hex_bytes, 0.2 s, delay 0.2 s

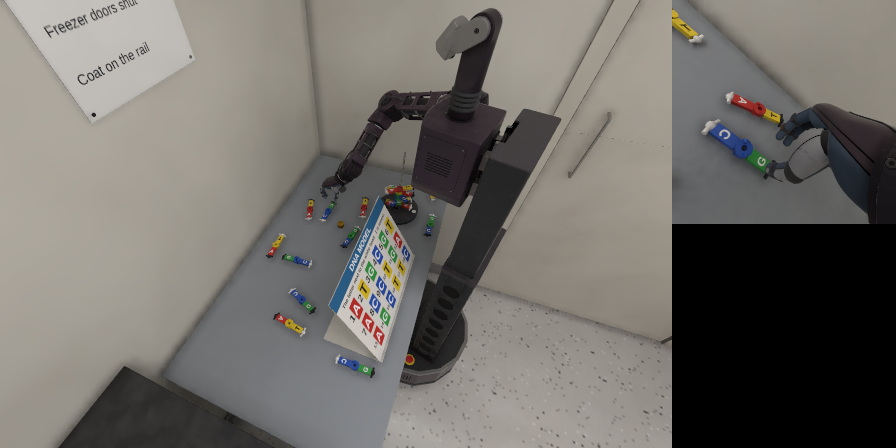R -65 927 951, 0 100 0, -91 0 43, 31, tips 13 18 105, 20 61 105, 6 61 105, -8 34 56, -19 34 49. Base. Camera 1752, -3 76 65, 100 5 0

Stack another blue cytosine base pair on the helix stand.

8037FC82B8008008009F3800800800800800800800800800800800800800800800800800800
